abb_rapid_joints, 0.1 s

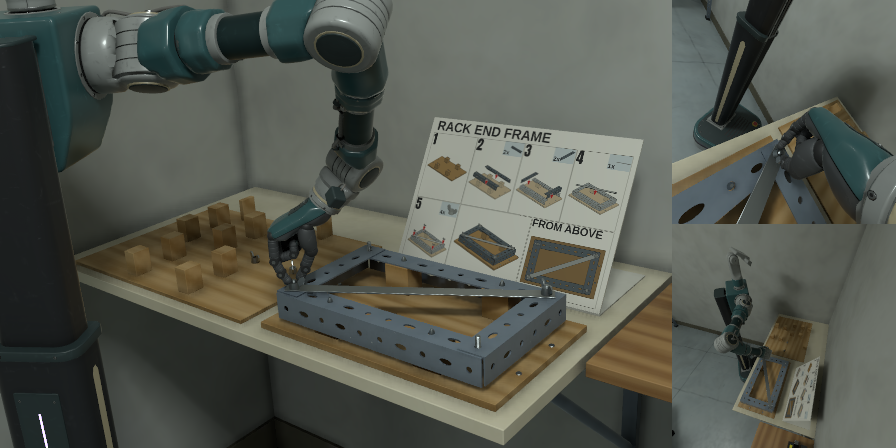R joints 66 114 -119 122 -57 49 62, 124 -335 81, -2 6 -100, -4 100 6, 0, tips 4 36 122, 17 55 124, 6 45 63, -10 42 56, -22 42 51. Torso joints 803. Base. Camera -1122 -646 633, 92 17 -34, 15 -99 -7
MoveAbsJ [65.9,114.4,-119.2,121.8,-56.5,49.1,61.8], vmax, fine, tool0;
g_MoveTo 0.0;
Set_thumb [4.0,35.6,122.3];
Set_index [17.4,54.6,123.7];
Set_middle [6.5,45.0,62.6];
Set_ring [-10.0,42.3,56.1];
Set_little [-21.7,41.9,51.1];
Set_torso [803.1];
Set_base [0.0,0.0,0.0];

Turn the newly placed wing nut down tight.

MoveAbsJ [67.5,118.2,-123.2,122.4,-52.1,41.5,64.5], vmax, fine, tool0;
Set_thumb [15.0,35.6,123.3];
Set_index [15.4,58.6,124.7];
Set_middle [6.5,44.0,66.6];
Set_ring [-10.0,42.3,59.1];
Set_little [-20.7,40.9,53.1];
Set_torso [804.4];
Set_base [0.0,-0.1,0.0];
